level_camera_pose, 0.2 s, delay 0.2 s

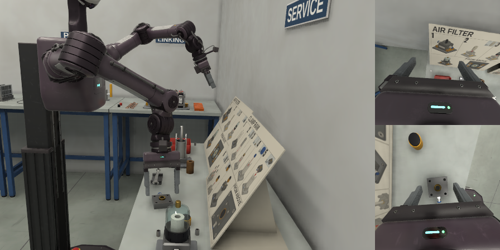R -63 415 856, 6 97 -25, -97 0 -23, 80. L 124 138 1469, 45 89 2, 4 0 -100, 110. Base. Camera 462, 1 23 97, 100 -4 0
R484604464506597475403500477080 L531535617545589502504500400110 B500500500

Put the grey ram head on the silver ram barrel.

R484611464
